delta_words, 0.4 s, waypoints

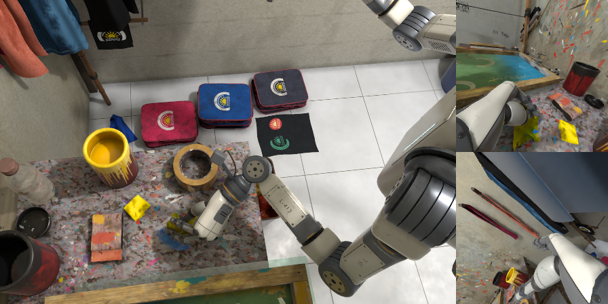R 77 610 667, -58 9 -81, -80 12 58, 96, tips 15 -12 123, 21 106 124, 4 106 125, -13 107 122, -28 104 102. L -73 836 190, -78 62 2, 12 12 99, 0, tips 5 -48 122, 21 -39 121, 9 -58 129, -10 -43 55, -22 -42 50. Camera 1658, 5 91 40, 100 -5 0

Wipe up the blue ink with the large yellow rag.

R right 0 L left 14 down 5 near 26 ccw 6t511487495i500499500m496518491r500500500l500499500
